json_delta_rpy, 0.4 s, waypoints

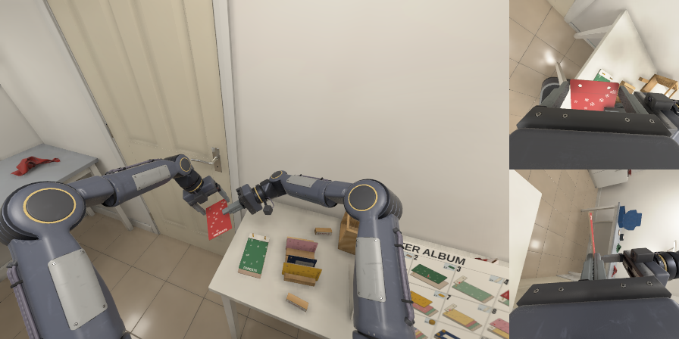R 535 102 214, -24 88 -42, -11 41 91, 1. L 574 151 206, 11 -41 -91, 24 -88 42, 94. Base. Camera 61 1 774, 79 0 -61, 0 -100 0

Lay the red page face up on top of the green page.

{"right": {"position": {"x": -0.9, "y": -0.3, "z": 0.1}, "grip": 0.23}, "left": {"position": {"x": 0.0, "y": 0.0, "z": 0.1}, "grip": 0.64}}
